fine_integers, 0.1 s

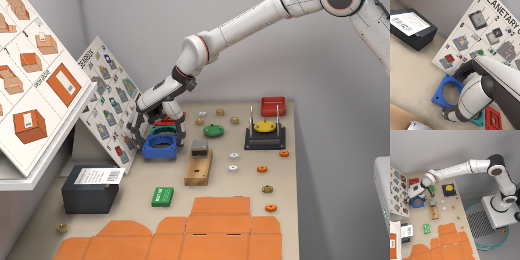R 765 -162 847, 0 0 -100, 100 -1 0, 87, tips 21 12 177, 33 120 178, 9 120 178, -14 58 80, -31 59 73. Base. Camera 423 1433 1677, 13 -89 -44, -99 -11 -9
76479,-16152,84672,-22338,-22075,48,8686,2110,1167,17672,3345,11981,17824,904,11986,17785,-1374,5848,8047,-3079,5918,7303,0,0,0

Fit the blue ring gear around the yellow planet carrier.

73775,-16911,88165,-22330,-22063,55,7208,2229,2816,17581,3266,11118,17811,893,11124,17680,-1462,6021,7920,-3038,5924,7253,0,1,0
